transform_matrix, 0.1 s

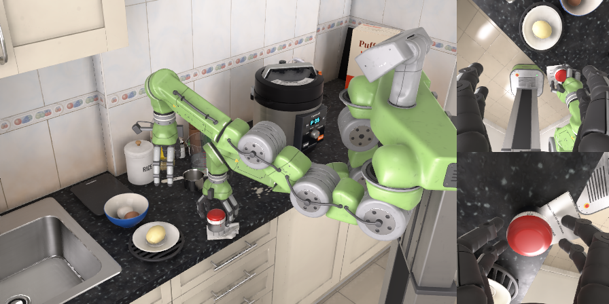R 503 -201 961, 0 0 -100, -91 41 0, 76, tips 18 -46 147, 18 46 147, -18 46 147, -18 -46 147. L 633 -66 1237, 0 0 -100, 0 -100 0, 126, tips 18 74 147, 18 -74 147, -18 -74 147, -18 74 147. Camera 389 1146 2022, 5 -86 -51, -100 -6 1
right matrix: -0.414 -0.910 0.002 0.503 -0.910 0.414 0.002 -0.201 -0.003 -0.001 -1.000 0.961; gripper: 0.076; thumb: 0.018 -0.046 0.147; index: 0.018 0.046 0.147; middle: -0.018 0.046 0.147; ring: -0.018 -0.046 0.147
left matrix: 1.000 0.000 -0.003 0.633 0.000 -1.000 0.002 -0.066 -0.003 -0.002 -1.000 1.237; gripper: 0.126; thumb: 0.018 0.074 0.147; index: 0.018 -0.074 0.147; middle: -0.018 -0.074 0.147; ring: -0.018 0.074 0.147

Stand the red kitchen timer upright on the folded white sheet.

right matrix: -0.544 -0.839 0.001 0.503 -0.839 0.544 -0.006 -0.201 0.004 -0.004 -1.000 0.960; index: 0.018 0.045 0.147
left matrix: 1.000 0.000 -0.004 0.633 0.000 -1.000 0.002 -0.066 -0.004 -0.002 -1.000 1.237
